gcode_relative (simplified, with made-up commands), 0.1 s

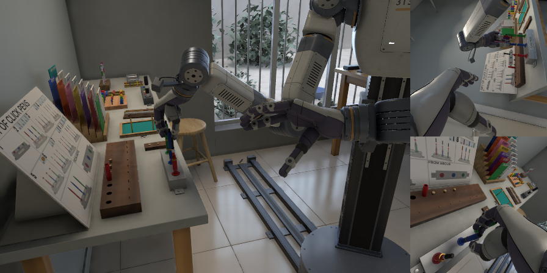R 387 -603 129, 0 1 -100, -38 -92 -1, 23, tips 15 28 124, 24 66 125, 6 66 125, -10 41 60, -22 40 55. L 564 -298 208, 48 -71 -52, 51 71 -49, 96, tips 15 12 123, 21 -106 124, 4 -106 125, -13 -107 122, -28 -104 102. Base. Camera 1085 -207 453, -85 -35 -39, -36 93 -4

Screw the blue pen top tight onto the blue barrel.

T1 G91 G1 X-0.3 Y-0.3 Z0.0 A-0.3 B-0.2 C11.7 S22.6
T1 M100 (ring) 1.0 -1.7 1.4
T1 M100 (little) -0.8 1.1 -0.3
